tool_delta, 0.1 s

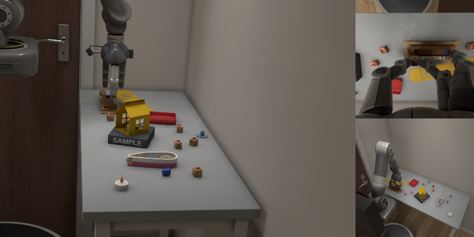R -191 535 1848, 0 100 -1, -13 1 99, 15, tips 0 -20 176, 30 95 177, 0 18 178, -30 94 176. Camera 617, 3 32 95, 100 -8 0

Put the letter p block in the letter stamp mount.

R508511509499501500485t500508497i500500500m500487495r500499500
